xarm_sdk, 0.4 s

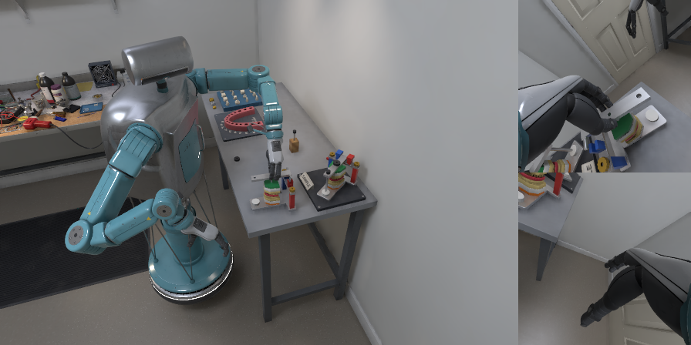R 318 -395 111, -9 0 -100, 100 0 -9, 96, tips 15 -12 123, 21 106 124, 4 106 125. L 480 -64 155, -9 -3 -100, -40 92 1, 21, tips 15 -27 124, 24 -62 126, 6 -63 126. Base. Camera 621 -992 963, -15 75 -65, 98 17 -4
right.set_servo_cartesian([317.7, -395.3, 111.4, -174.9, -0.1, 90.1])
right.set_gripper_position(850)
right.move_thumb(15.0, -12.0, 123.1)
right.move_index(21.2, 105.6, 124.3)
right.move_middle(4.0, 106.3, 125.3)
left.set_servo_cartesian([479.5, -63.5, 154.6, 179.5, -5.3, -156.2])
left.set_gripper_position(185)
left.move_thumb(14.6, -26.7, 124.3)
left.move_index(24.4, -61.7, 125.6)
left.move_middle(6.5, -63.4, 126.2)
base.move(0.0, 0.0, 0.0)

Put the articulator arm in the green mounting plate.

right.set_servo_cartesian([317.7, -394.9, 111.5, -174.9, -0.1, 90.1])
left.set_servo_cartesian([479.4, -63.3, 144.9, 179.2, -6.4, -154.8])
left.set_gripper_position(50)
left.move_thumb(16.8, -44.5, 119.5)
left.move_index(21.7, -50.8, 121.9)
left.move_middle(5.9, -56.8, 123.3)
